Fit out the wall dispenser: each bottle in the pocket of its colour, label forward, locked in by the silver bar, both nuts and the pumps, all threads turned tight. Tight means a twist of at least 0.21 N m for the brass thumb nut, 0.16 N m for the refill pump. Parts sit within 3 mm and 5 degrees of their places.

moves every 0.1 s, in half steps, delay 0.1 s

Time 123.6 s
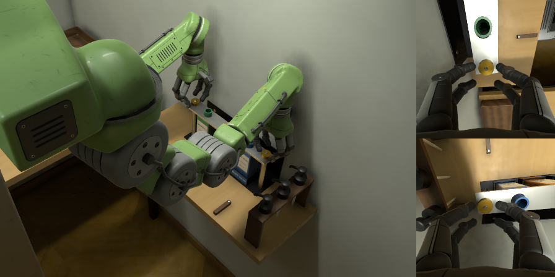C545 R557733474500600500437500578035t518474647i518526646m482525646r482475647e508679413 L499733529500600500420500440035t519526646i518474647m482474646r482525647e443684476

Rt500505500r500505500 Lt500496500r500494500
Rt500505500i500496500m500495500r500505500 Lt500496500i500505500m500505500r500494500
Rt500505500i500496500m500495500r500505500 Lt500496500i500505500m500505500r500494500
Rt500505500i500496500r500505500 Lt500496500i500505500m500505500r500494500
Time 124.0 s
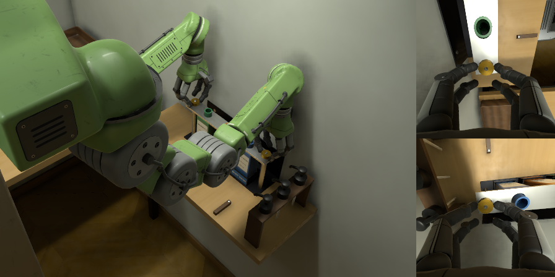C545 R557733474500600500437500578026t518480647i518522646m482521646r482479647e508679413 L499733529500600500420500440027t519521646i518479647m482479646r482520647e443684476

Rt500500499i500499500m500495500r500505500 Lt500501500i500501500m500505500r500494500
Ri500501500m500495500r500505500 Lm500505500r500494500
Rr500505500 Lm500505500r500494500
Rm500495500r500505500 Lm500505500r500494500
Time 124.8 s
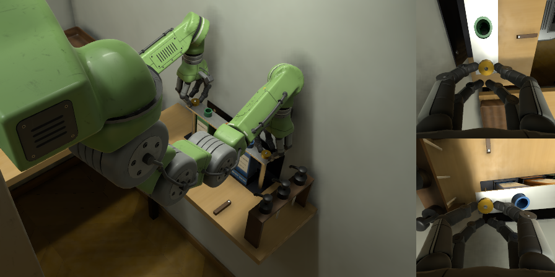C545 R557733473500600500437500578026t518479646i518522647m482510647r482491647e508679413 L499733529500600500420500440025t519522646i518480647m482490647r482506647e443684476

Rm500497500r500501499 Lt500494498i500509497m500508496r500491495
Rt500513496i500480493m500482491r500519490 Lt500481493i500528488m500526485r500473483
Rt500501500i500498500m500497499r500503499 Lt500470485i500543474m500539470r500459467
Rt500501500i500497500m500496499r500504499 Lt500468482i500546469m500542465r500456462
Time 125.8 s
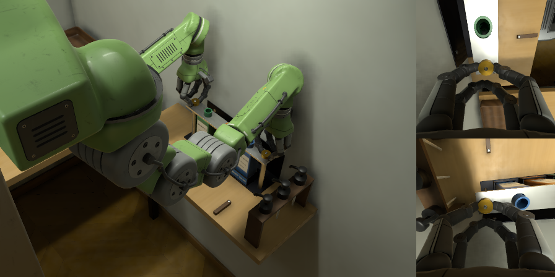C545 R557733474500600500437500578019t518483645i518518645m482505646r482496646e508679413 L499733529500600500420500440019t519518645i518483646m482494645r482503646e443684476

Ri500456471
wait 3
R497494497 L500494497
hold
hold
R499494496500512500500 L500494497500514500500
R499494496500522500500 L502494499500530500500
R500494494501528502500 L503496500500534500500
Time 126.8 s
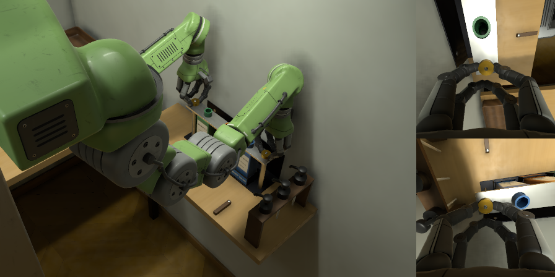C545 R557733473500600500442501581019t518483645i518518645m482505646r482496646e508679413 L499733529500600500416500445019t519518645i518483646m482494645r482503646e443684476

R499494493501526502500 L503494500502534499500
R499494496500516500500 L504494499502534499500
L504496499500532500500
L502496499500522500500
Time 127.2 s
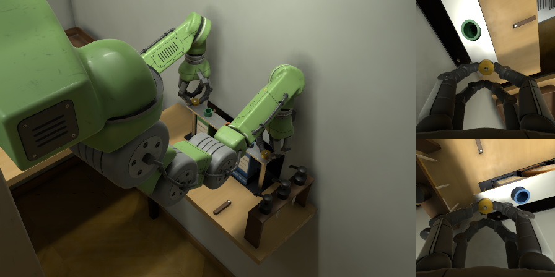C545 R557733473500600500454500589019t517483645i518518645m482505646r482496646e508680413 L501733530500600501405501468019t520518645i518483646m482494645r482503646e444683477

R497496497500502500500
hold
hold
R499494496500516500500 L500494497500514500500
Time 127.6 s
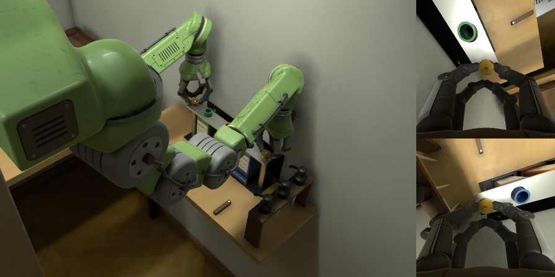C545 R557733473500600500454500589019t517483645i518518645m482505646r482496646e508680413 L501733530500600501403501474019t520518645i518483646m482494645r482503646e444682477

R500494494500526500500 L503494497500530500500t498468482i501545469
R499496496500520500500 L504496499500536500500i501546469
L504496499500538500500i501545469
L504494499500538500500i502545469
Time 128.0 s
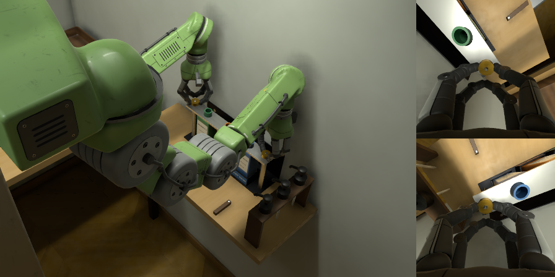C545 R557733472500600500465500594019t517483645i518518645m482505646r482496646e508680412 L502733530500600501400500494019t519518645i518483646m482494645r482503646e445682477

L503494497500534500500i502546469
L502496499500522500500i502546469
R497494497 Li502546469
Li502546469
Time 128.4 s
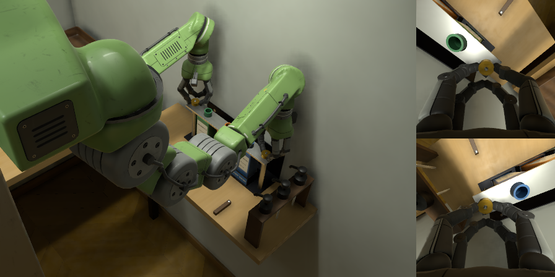C545 R557733472500600500465500594019t517483645i518518645m482505646r482496646e508680413 L503733530500600501401500513019t519518645i518483646m482494645r482503646e445681477

Li502546469
Rt502531482i499456471 Li502546469
Ri499456471 Li502546469
Ri498456471 Li502546469
R497494497i498456471 Li502546469
Ri498456471 Li502546469
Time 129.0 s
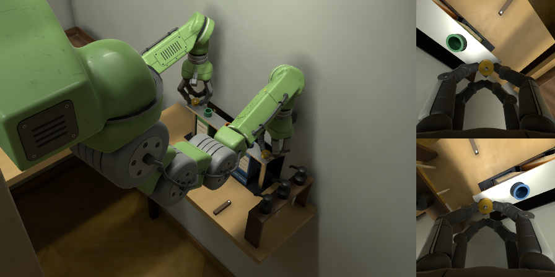C545 R557733472500600500465500594019t518483645i518518645m482505646r482496646e508680412 L503733530500600501401500513019t519518645i518483646m482494645r482503646e445681477

Ri498456471 Li502546469
Ri498456471 Li502546469
Ri498456471 Li502546469
R499494496501510502500i498456471 L500494497500508500500i502546469
R498494494501522502500i498456471 L502494496500522500500i502546469
R498494494500524500500i498456471 L503496497500524500500i502546469
R499494496500514500500i498456471 L500496497500514500500i502546469
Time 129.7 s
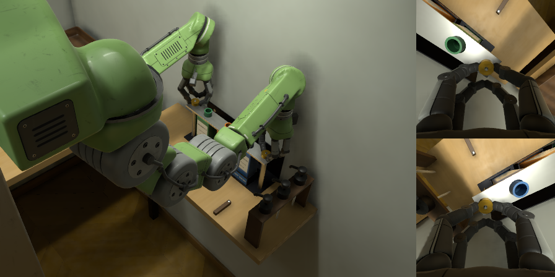C545 R557733472500600500474500596019t518483645i518518645m482505646r482496646e508680412 L503733530500600501402500522019t519518645i518483646m482494645r482503646e446681477

Ri498456471 Li502545469
Ri498456471 Li502546469
Ri498456471 Li502546469
R499494496500510500500i498456471 L500494497500510500500i502546469
R498494494500522500500i498456471 L502494496500524500500i502546469
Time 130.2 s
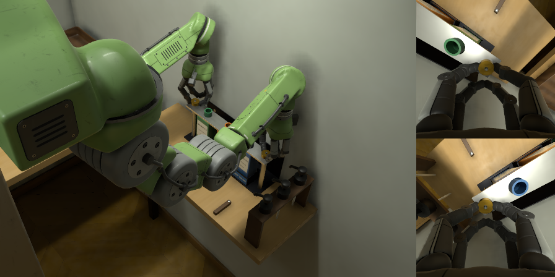C545 R557733472500600500477500597019t518483645i518518645m482505646r482496646e508680412 L503733530500600501403500524019t519518645i518483646m482494645r482503646e446681477

R498494494500524500500i498456471 L503496497500526500500i502546469
Ri498456471 L500496497i502546468
R497494497500506500500i498456471 Li502546469
Ri498456471 Li502546469
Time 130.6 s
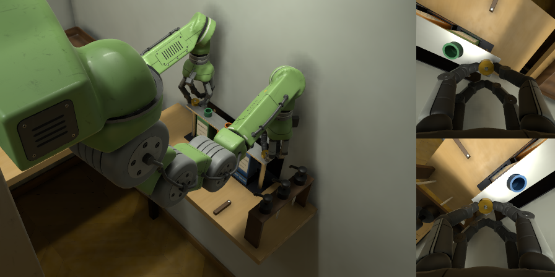C545 R557733471500600500488500599019t518483645i518518645m482505646r482496646e508681412 L504733530500600501407500536020t519518645i518483646m482494645r482503646e446680477

Ri498456471 Li502546469
R499494496501510502500i498456471 L500494497500510500500i502546469
R499494493501522502500i498456471 L502494496500524500500i502546468
R498494494500524500500i498456471 L502496496500526500500i502546468
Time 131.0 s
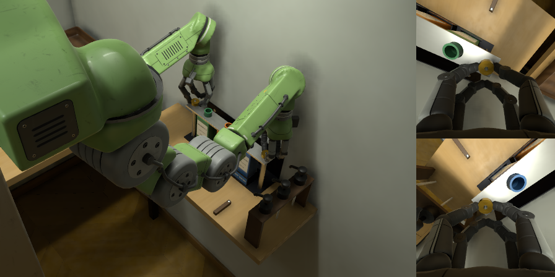C545 R558733471500600500491500600019t518483645i518518645m482505646r482496646e508681411 L504733530500600501407500537020t519518645i518483646m482494645r482503646e446680477

R499494496i498456471 L500496497500516500500i503546468
R497494497500506500500i498456471 Li503546469
Ri498456471 Li503546468
Ri498456471 Li503546468
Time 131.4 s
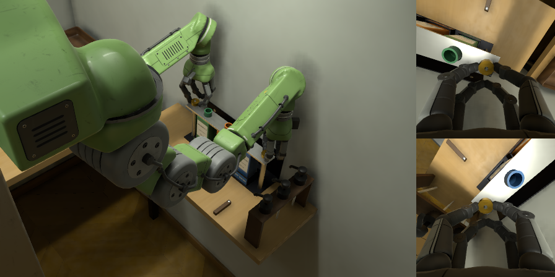C545 R558733471501600500501500600019t518483645i518518645m482505646r482496646e508681411 L504733529501600501412500547020t520518645i518483646m482494645r482503646e446680477

R499494496501510502500i498456471 Li503546468
R498494494501522502500i498456471 Li503546468
R498494494500526500500i498456471 Li503546468
Ri498456471 Li503546468
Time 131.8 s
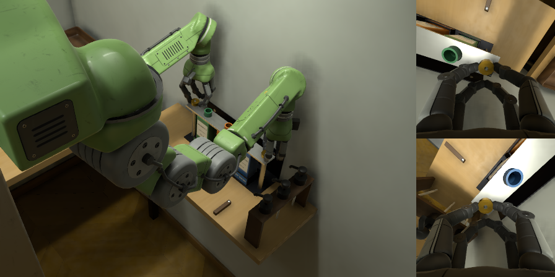C545 R558733470500600500507500600019t518483645i518518645m482505646r482496646e508681411 L504733529501600501412500547020t520518645i518483646m482494645r482503646e446680477

Ri498456471 Li503546468
Ri498456471 Li503546468
Ri497456471 Li503546468
Rt501517493i498475489m500475485r500525485 Lt499483493i502526488m500525486r500475485
Rt500501500i500499500m500499500r500501500 Lt500501500i500501500m500501500r500499500
Rt500499500i500501500m500501500r500499500 Li500499500m500499500r500501500
Rt500499500i500501500m500501500r500499500 Lt500501500i500499500m500499500r500501500
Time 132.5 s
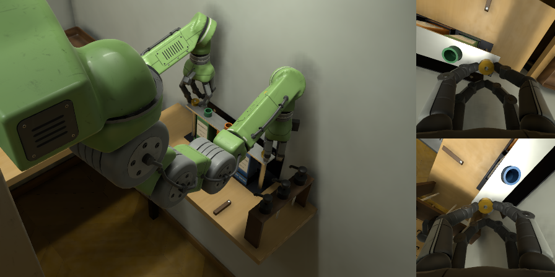C545 R557733470500600500513500599021t517482646i518519646m482506646r482495646e508681411 L504733529501600501412500547021t520520646i518482646m482493646r482504646e446680477

Rt500499499i500501499m500501499r500499499 Lt499501499i500499499m500499499r500501499
Rt500498499i500501499m500502499r500498499 Lt500502499i500498499m500498499r500502499
Rt501491500i500508500m500512500r500488500 Lt499509500i500492500m500488500r500512500
Rt501490501i500509501m500517501r500483501 Lt499509501i500491500m500485501r500517500
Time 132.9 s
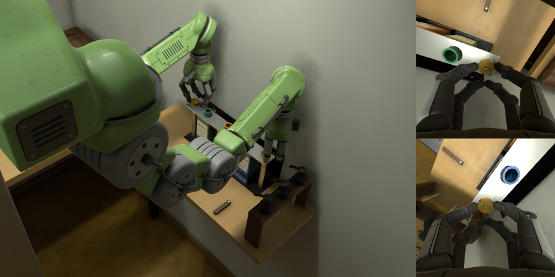C545 R558732470500600500514500599026t517479645i518521646m482508646r482493646e508681411 L504733529501600501412500548027t520522645i518479646m482491646r482506646e446680477

Rt501493501i500506501r500484501 Lt499506501i500495501m500486501r500517501
Rt500499500i500501500 Lt499500500i500500501
R499488496t500503500i500498500m500504500 L497488497t500497500i500502500r500506500
R499466496t500504501i500497500 L497470497t500496500
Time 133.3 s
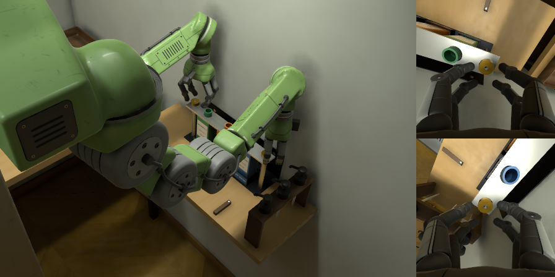C545 R557732470500600500514500599042t518470646i518528646m482524647r482476647e508681411 L504733529501600501412500548041t519530646i518473647m482476647r482523647e446680477

R498452486500488500500t500503501 L483460493m500499500
R499452466500466500500 L458460489
R505462445498438501500 L430464481
R517474429498410501500 L408464477
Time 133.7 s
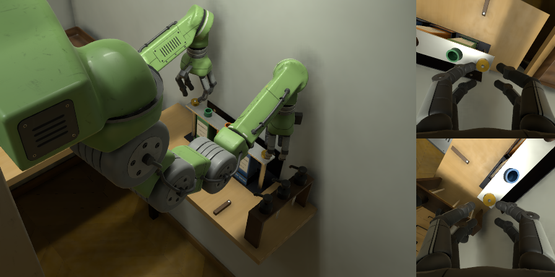C545 R558724467500600500503500600035t518474647i518526646m482525647r482475647e508680410 L500726529501600501412500548036t519526646i518474647m482475647r482525646e444680476

R537488433500394500500 L395468475498500501500
R559500449500390500500 L393472475
R570504471497402500500 L394476476
R566506487499420498500 L395478478
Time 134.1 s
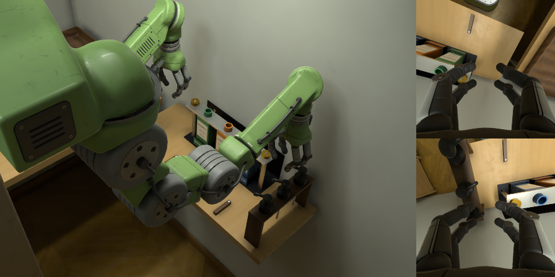C545 R565721454500600501435499576035t518474647i518525646m482525647r482475647e511679403 L480719523502600501412501548035t519526646i518475647m482475647r482525646e430684469

R547504496500448500500 L408482480
R521502497500476500500 L427486484
R503498497500494497500 L454492487
L478498493
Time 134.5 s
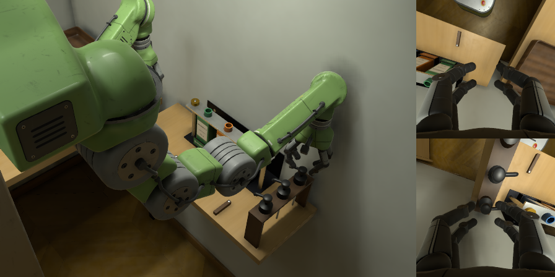C545 R576723452499600500410499544035t518474647i518525646m482525647r482475647e517674405 L461715520501600501412501548035t519526646i518475647m482475647r482525646e419682460

hold
hold
hold
hold
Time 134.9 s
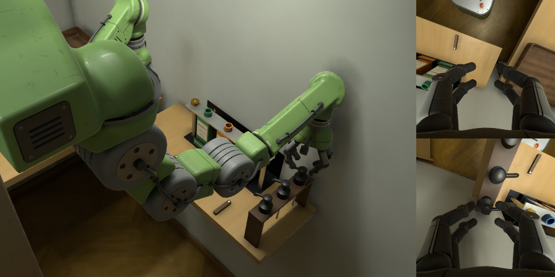C545 R576722452500600500410500544035t518474647i518525646m482525647r482475647e517675404 L458715519501600501412500548035t519526646i518475647m482475647r482525646e418681459

hold
R496500498 L497500497
hold
R499500498
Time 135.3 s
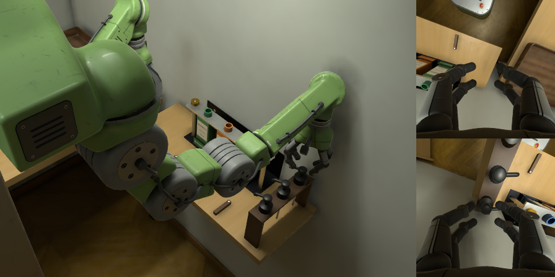C545 R576723452500600500410500544035t518474647i518525646m482525647r482475647e517675404 L458715519500600500412500548035t519526646i518475647m482475647r482525646e418681459

hold
R499500498
R499502498t500499500i500502500m500502500r500498500
R499520498
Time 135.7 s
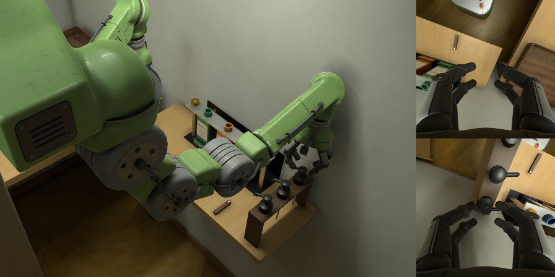C545 R576723452500600500410500544035t518474647i518525646m482525647r482475647e517675404 L458715519500600500412500548035t519526646i518475647m482475647r482525646e418681459

R497538497
R496546498500502500500t500499500
R497544500
R499540498
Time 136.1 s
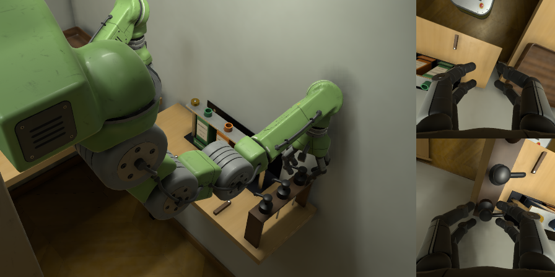C545 R576730452500600500411500545038t518473647i518527647m482527647r482473647e516677404 L458715519500600500412500548035t519526646i518475647m482475647r482525646e418681459

R499532498
R497516497
R497504497
hold
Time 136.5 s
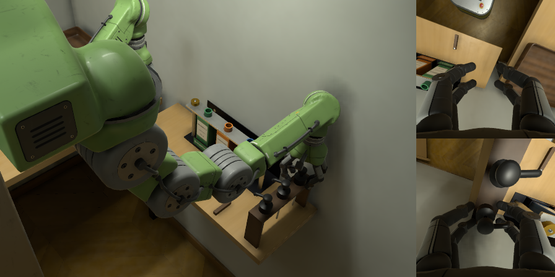C545 R576737453500600500411500545038t518473647i518527647m482527647r482473647e516679404 L458715519500600500412500548035t519526646i518475647m482475647r482525646e418681459

hold
Rt500506500i500495500m500494500r500506500
hold
Rt500506500
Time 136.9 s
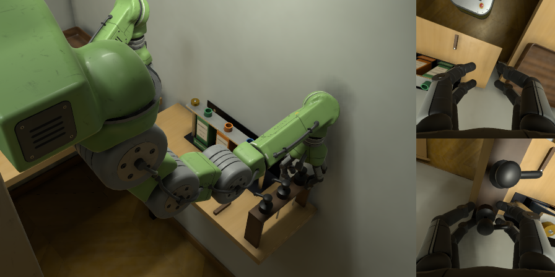C545 R576737452500600500411500545034t518476647i518525647m482525647r482475647e516679404 L458715519500600500412500548035t519526646i518475647m482475647r482525646e418681459

Rt500506500i500495500m500494500r500506500
Rt500506500i500495500m500494500r500506500
Rt500506500i500495500m500499500r500506500
Rt500506500i500495500r500506500
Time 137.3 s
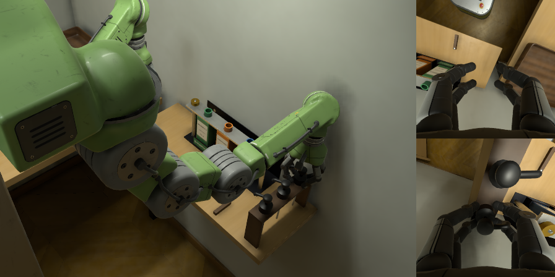C545 R576737453500600500411500545021t518483647i518520647m482520647r482482647e516679404 L458715519500600500412500548035t519526646i518475647m482475647r482525646e418681459

Rt500506500i500495500r500506500
Rt500501499i500495500r500501499
Rt500505498i500494498m500491497r500507497
Rt500514493i500480491m500478492r500520491
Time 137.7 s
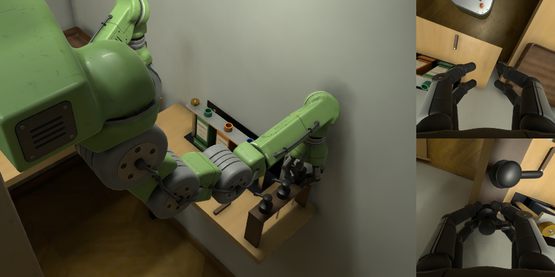C545 R576737452500600500411500545014t518486647i518517647m482521647r482485647e516679404 L458715519500600500412500548035t519526646i518475647m482475647r482525646e418681459

Rt500519491i500475487m500473488r500526487
R499486498m500477490
R499466498r500524488
R497450497
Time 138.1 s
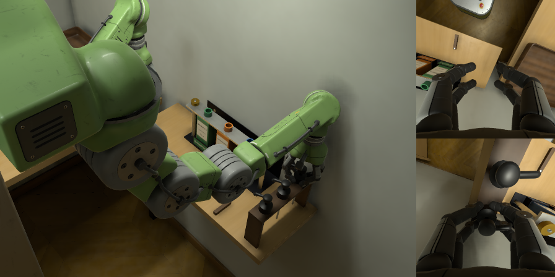C545 R576735452500600500411500545009t519490646i518514646m482516646r482488646e516679404 L458715519500600500412500548035t519526646i518475647m482475647r482525646e418681459

R497440497
R499422498i500475488m500477489r500525488
R499402498t499519490i500472485m500473487r500528485
R497400500t499521489i500469483m500470485r500531483
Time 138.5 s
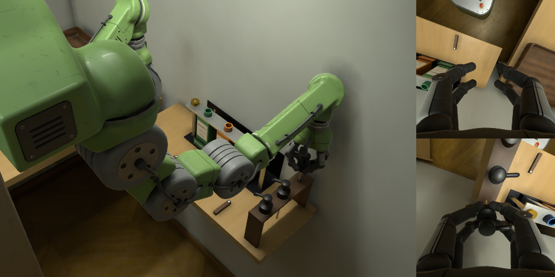C545 R576721452500600500411500545009t519490646i518514646m482516646r482488646e516675404 L458715519500600500412500548035t519526646i518475647m482475647r482525646e418681459

R494416502500498500500t499522488i500467481m500469483r500532481
R479434516500490500500
R458446537498476501500t499519490i500471484m500472485r500529484e486448520
R437456558498464501500t499514493i500477489m500478490r500523489e474446528
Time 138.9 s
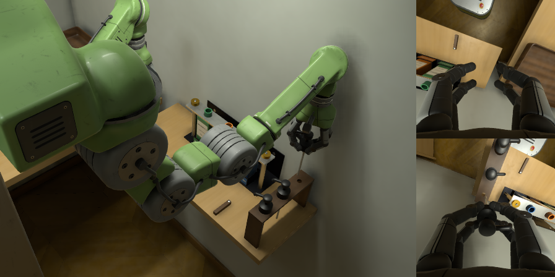C545 R573704455501600500408500540008t519491645i518514645m482516646r482488646e517667406 L458715519500600500412500548035t519526646i518475647m482475647r482525646e418681459

R422464571500458500500e467454532
R416472577500456500500e465464536
R415476580500454500500e468470539 L497498500
R417480578500452500500
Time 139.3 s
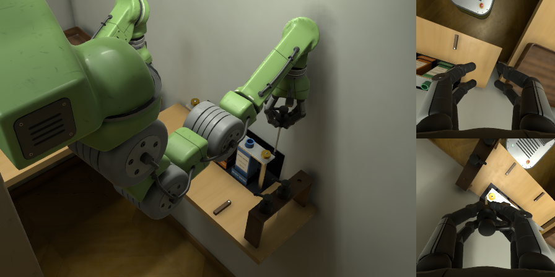C545 R557697471501600500400501510008t519490646i518514646m482516646r482488646e510657412 L458715519500600500412500548035t519526646i518475647m482475647r482525646e418681459

R415484580501452502500
R415486580501452502500
R416488577501452502500
R414490578501454502500t499517492i501473486m501475488r501526486
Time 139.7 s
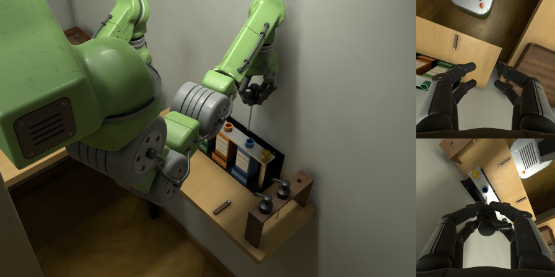C545 R539694488500600499404500474008t519490646i518514646m482516646r482488646e503652422 L458715519500600500412500548035t519526646i518475647m482475647r482525646e418681459

R414494578500454500500t499519490i501470484m501472485r501529483
R419496574502454499500t499521488i501467481m501469483r501532481
R428500566503460500500i501468481m501469483r501532481
R443504553503468500500i501468481m501469483r501532481
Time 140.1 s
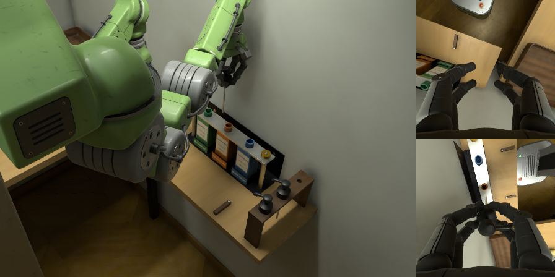C545 R521693505501600499418500443008t519490645i518514645m482515645r482488646e496647433 L458715519500600500412500548035t519526646i518475647m482475647r482525646e418681459

R459506538503476500500t499521488i500469482
R474508522503484500500
R485512510501492502500
R494516502501496502500t499518490i500472485m500472485r500529483
